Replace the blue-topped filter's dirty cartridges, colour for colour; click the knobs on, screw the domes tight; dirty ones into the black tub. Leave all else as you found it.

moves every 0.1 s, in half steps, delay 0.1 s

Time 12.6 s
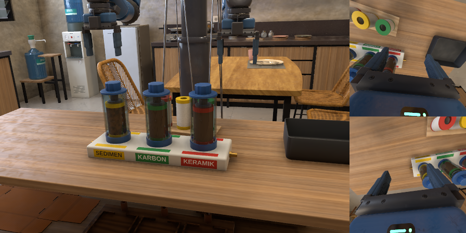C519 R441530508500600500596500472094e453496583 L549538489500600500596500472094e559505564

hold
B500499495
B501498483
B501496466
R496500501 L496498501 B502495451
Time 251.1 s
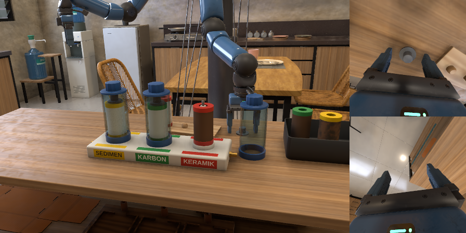C519 R377530623500600500538500407094e443496660 L556599497499600500400499508078e540516572

L498456498
L487442486498504500500
L474434473494508501500
L458434456493510504500
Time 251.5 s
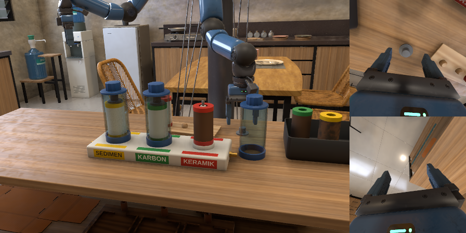C519 R377530623500600500538500407094e443496660 L554589495499600499400499510078e540517573

L445438442491512504500
L438442434489516505500
L437444434489516505500
L437444434489516505500
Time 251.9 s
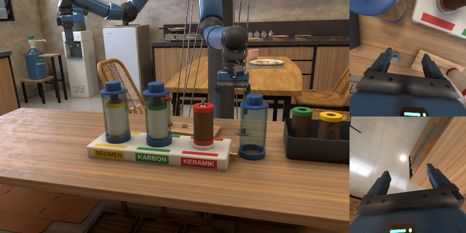C519 R377530623500600500538500407094e443496660 L542575482496600491402498520078e538516569

L437446434487516505500
L436446432487516505500
L438448432487516505500
L443456428484514503500
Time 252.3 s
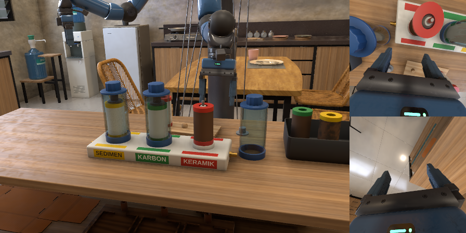C519 R377530623500600500538500407094e443496660 L528563468491598483405497532078e536513559

L451466427484512503500
L464480440488510503500
L479490460492506502500
L489496480
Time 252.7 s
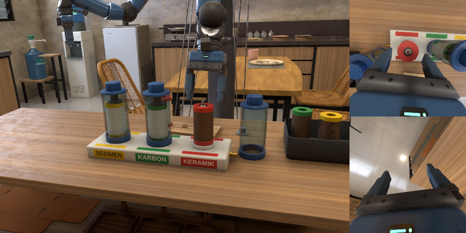C519 R377530623500600500538500407094e443496660 L518557454488596474409499540078e533509549

L499496494498502500500
hold
hold
hold
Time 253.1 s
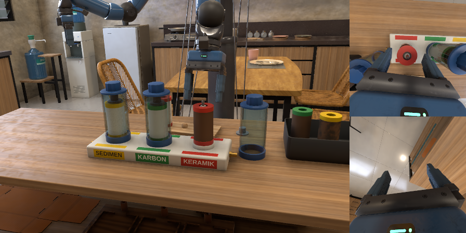C519 R377530623500600500538500407094e443496660 L518557452487595473409500542078e532508547

hold
L500524500
L500544502
L500544502
L500534500
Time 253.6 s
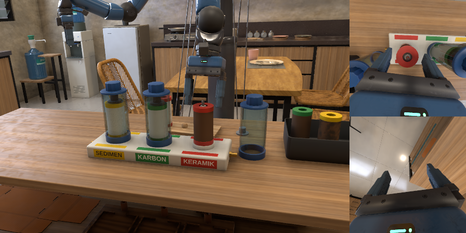C519 R377530623500600500538500407094e443496660 L518562452487596473409500541078e532508547

L500520500
hold
hold
hold
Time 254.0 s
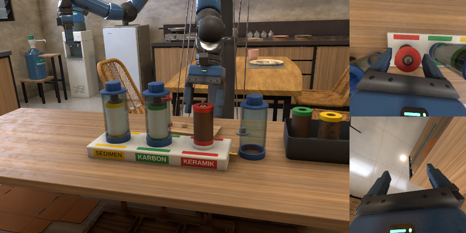C519 R377530623500600500538500407094e443496660 L518567452487595473409500541078e532508547

L500498502500498500460
L500498500500498500460
L500500500500500500460
hold
L500500500500500500460
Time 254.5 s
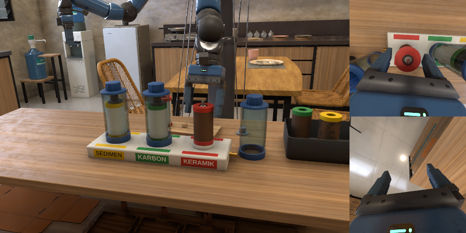C519 R377530623500600500538500407094e443496660 L518566452487595473409500541076e532508547

L500500500500500500460
L500500500500500500490
L500500500500500500490
L500486500500500500490
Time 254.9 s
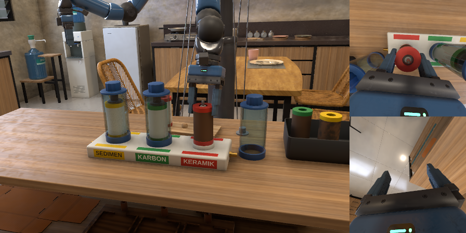C519 R377530623500600500538500407094e443496660 L518567452487595473409500541057e532508547

L500464502
L500440500
L500422500
L500414500
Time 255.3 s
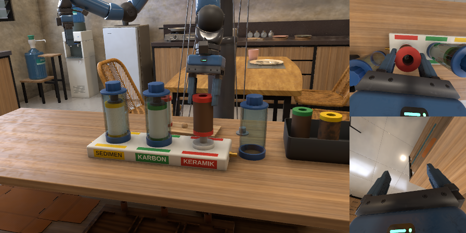C519 R377530623500600500538500407094e443496660 L518557452488595473409500541057e532508548

L500412502
L502416500
L502424498
L505438497
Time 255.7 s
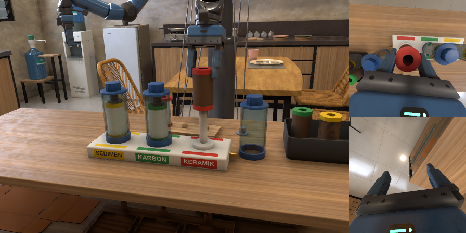C519 R377530623500600500538500407094e443496660 L518539452488595473409500541057e532506545

L513452495500502498500
L534468486
L558480475498502498500
L579492467495504497500
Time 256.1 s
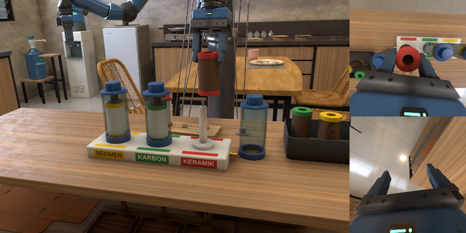C519 R377530623500600500538500407094e443496660 L523530450488595473409501542057e533504540

L594502461493504497500
L600510462493504497500
L599516466495504497500
L599520474495504497500
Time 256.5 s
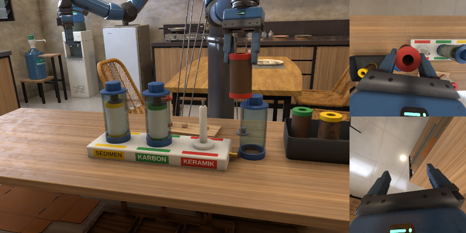C519 R377530623500600500538500407094e443496660 L543531441489595469411504545057e541501536

L599526487
L597536502500502498500
L591544515502502498500
L586550526502502500500
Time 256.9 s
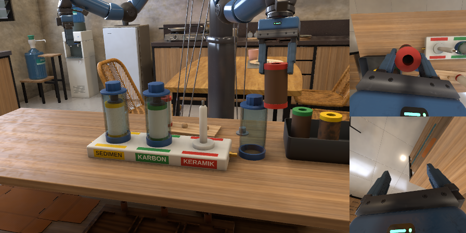C519 R377530623500600500538500407094e443496660 L565538439489594469412506547057e550498534

L579556536505502503500
L572558540505502503500
L568556540505502503500
L557548537505502503500
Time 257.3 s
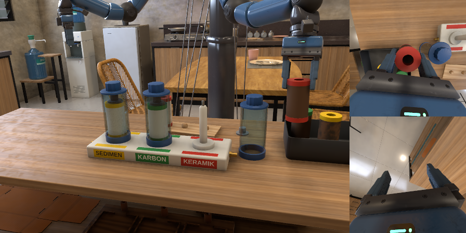C519 R377530623500600500538500407094e443496660 L582551447487595472413503548057e558498537

L540534526
L524520515502500502500
hold
hold
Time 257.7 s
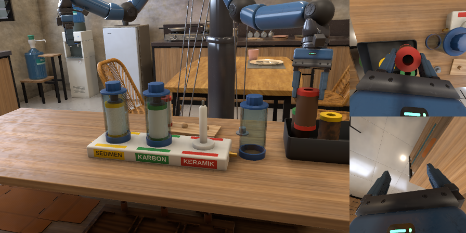C519 R377530623500600500538500407094e443496660 L590558452485595474413500549057e562498538

hold
L500498502
hold
hold
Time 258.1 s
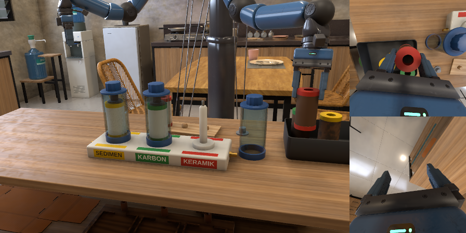C519 R377530623500600500538500407094e443496660 L590558452485595474413500549057e562498538

L500498502
hold
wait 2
L498522500
L498546500
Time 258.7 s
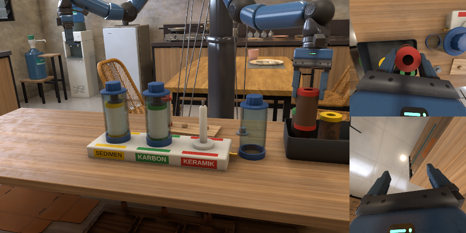C519 R377530623500600500538500407094e443496660 L590559452485595474413500549057e562498538

L498564500
L500570500
L500560502
L500542502
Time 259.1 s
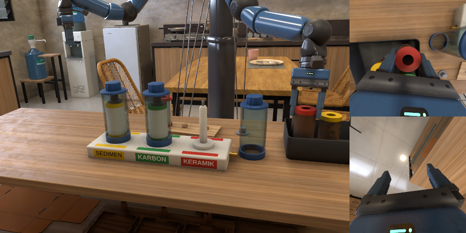C519 R377530623500600500538500407094e443496660 L589573452485595474413499549057e563496536

L502526500500500498500
L500516502
L500506502
hold
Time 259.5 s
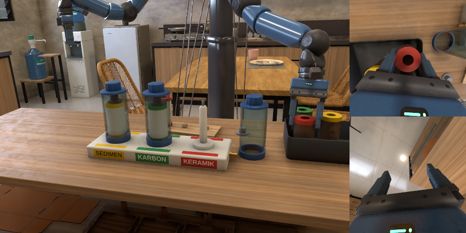C519 R377530623500600500538500407094e443496660 L589579452486596474413500549057e564494534

hold
hold
L500504500500500500521
hold
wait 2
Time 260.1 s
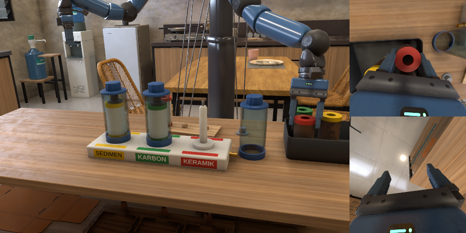C519 R377530623500600500538500407094e443496660 L590579452485595474413500549057e564493534

hold
L500500500
L500486500
L500462500
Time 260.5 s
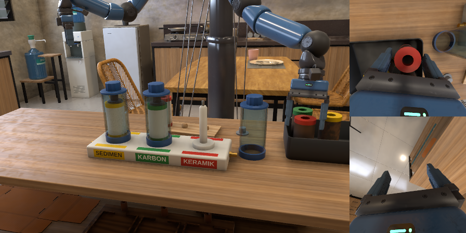C519 R377530623500600500538500407094e443496660 L590579452486595474413500549078e564494534

L497448503
L492446508502502500500
L476454520504504499500
L453466537503506497500
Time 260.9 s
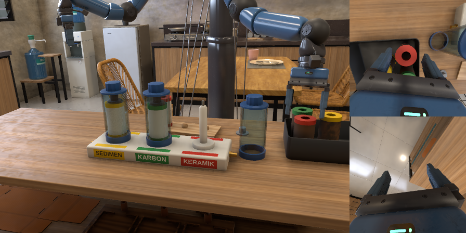C519 R377530623500600500538500407094e443496660 L589570453486596474413500549078e562498538

L433478551505508495500
L421484560507508494500
L412490564507508494500
L410496567507510494500
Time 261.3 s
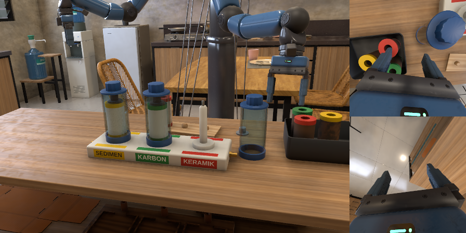C519 R377530623500600500538500407094e443496660 L576563463488597478416502554078e552508550

L412500564507510494500
L411502560507510496500
L409504561507510496500
L409502561507510496500
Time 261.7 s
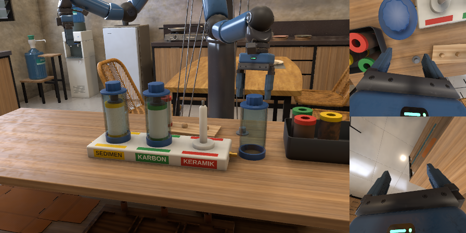C519 R377530623500600500538500407094e443496660 L556563477491598484420503560078e542514563

L410502558507510496500
L408502559507510496500
L408502559507510496500
L410502556505510497500
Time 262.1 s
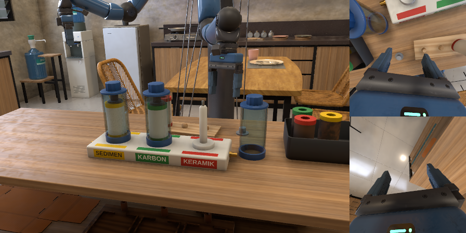C519 R377530623500600500538500407094e443496660 L536563490494599490425502566078e537517575

L410502556505508497500
L408502557505508497500
L408504557506510499500
L410506558508510498500
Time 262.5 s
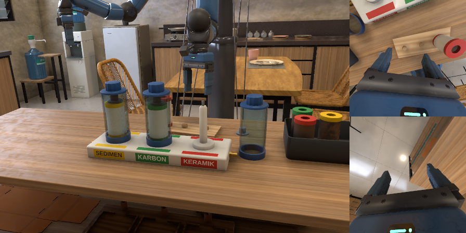C519 R377530623500600500538500407094e443496660 L515564503497600494429502571078e535518583

L411510554507510496500
L413514552505510497500
L426514545504508499500
L448512532504506499500
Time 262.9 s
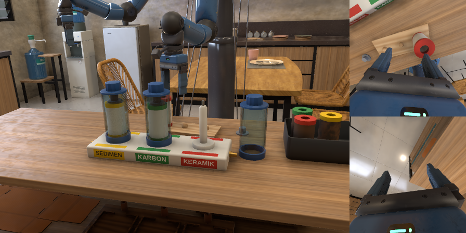C519 R377530623500600500538500407094e443496660 L496566515500600498435501576078e534518585

L469508517
L487504505
hold
hold
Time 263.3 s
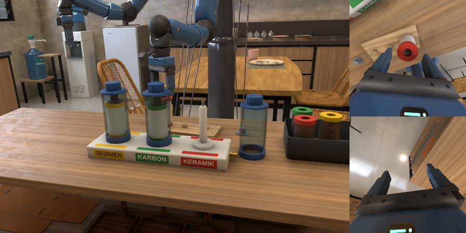C519 R377530623500600500538500407094e443496660 L488568520501600500437501578078e533518585

hold
hold
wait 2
L500500498
hold
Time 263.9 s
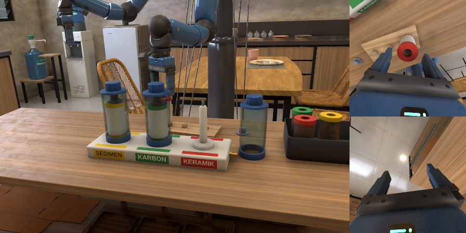C519 R377530623500600500538500407094e443496660 L488568519500600500437500578078e533518585

hold
hold
L500520502
L500540502
L500544502
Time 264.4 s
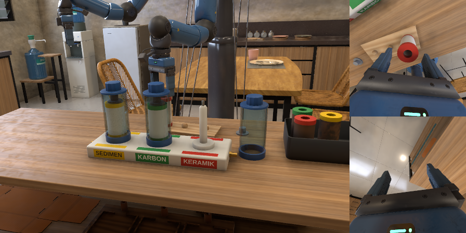C519 R377530623500600500538500407094e443496660 L488570519500600500437500578078e533518585

L500536500
L500520500
hold
hold
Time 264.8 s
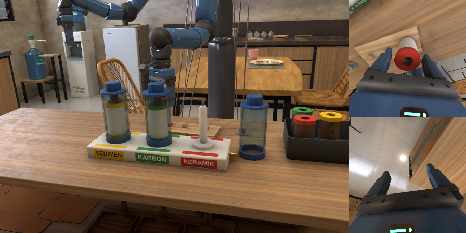C519 R377530623500600500538500407094e443496660 L488577519500600500437500578078e533518585

L502498500500500500460
L502498500500500500460
L500500500500500500460
hold
L500500500500500500460
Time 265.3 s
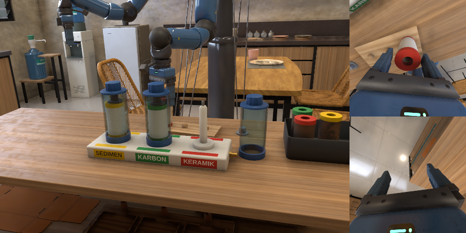C519 R377530623500600500538500407094e443496660 L488577519500600500437500578067e533518585

L500498500500500500460
L500502502500500500490
L500502500500500500490
L500498500500500500490
L500478500
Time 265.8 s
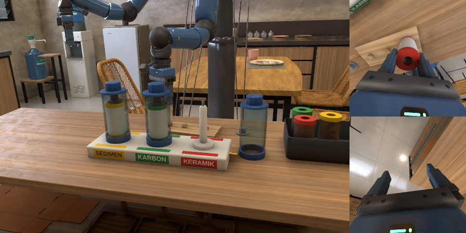C519 R377530623500600500538500407094e443496660 L488577519500600500437500578053e533518585

L502454498
L507438484500498500500
L513430466498494500500
L522430442496488501500
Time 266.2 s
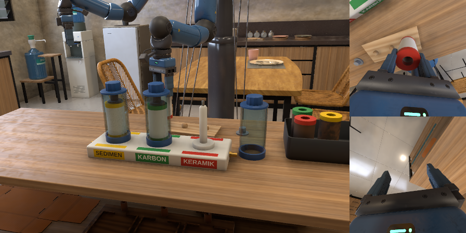C519 R377530623500600500538500407094e443496660 L489567517500600499436500577053e533518584

L530436422496486501500
L534440411496484501500
L533444409496482499500
L533446409494484499500
